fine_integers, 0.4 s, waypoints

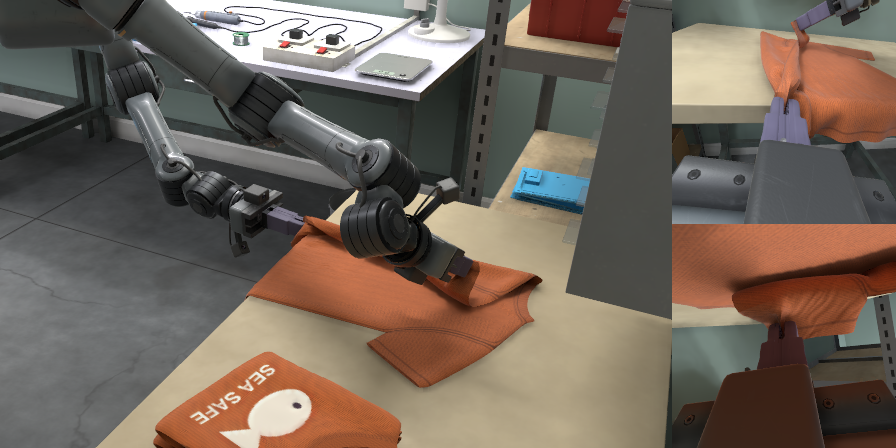R 516 -586 810, 79 28 -55, -33 94 0, 3. L 356 -319 752, 61 -79 0, -79 -61 -8, 3. Base. Camera 25 -1396 1366, 30 83 -47, 95 -32 4
51567,-58634,80993,-3630,21242,2008,349,35560,-31877,75203,16651,-8956,17280,301,0,0,0

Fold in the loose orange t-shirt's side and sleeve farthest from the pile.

53267,-56745,84624,-4688,20338,2768,263,36028,-31295,76001,16679,-9977,18212,245,2,1,3
